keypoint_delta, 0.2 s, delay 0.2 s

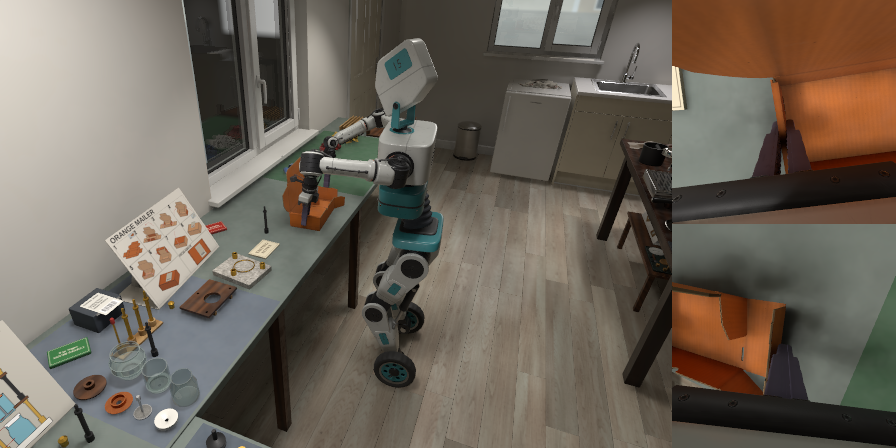R -43 1025 2048, -9 95 -30, 29 32 90, 0. L -135 1029 1754, -15 99 4, 30 1 95, 9. Base. Camera 1064, 1 51 86, 100 -1 0

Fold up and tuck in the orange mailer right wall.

R493523481503503510506503519 L502513498504501497506501506
